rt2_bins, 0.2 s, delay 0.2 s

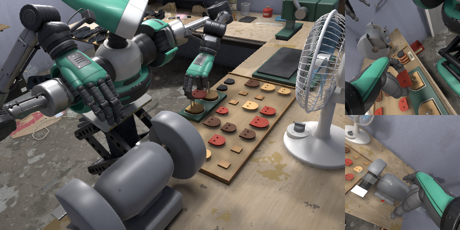R 421 -347 289, -1 0 -100, 100 0 -1, 96, tips 15 -12 123, 21 106 124, 4 106 125, -13 107 122, -28 104 102. L 384 58 105, -1 -2 -100, 0 100 -2, 49, tips 15 -13 124, 24 -77 125, 6 -78 125, -10 -43 56, -22 -41 51. Base. Camera 919 -663 637, -56 61 -57, 78 62 -11

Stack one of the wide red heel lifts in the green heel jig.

0 128 128 128 128 128 128 0 128 128 128 128 128 128 128 128 128 128 128 128 128 128 128 127 128 126 128 128 128 162 128 128 128 128 128 128 128 128 128 128 128 128 128 128 128 128 128 128
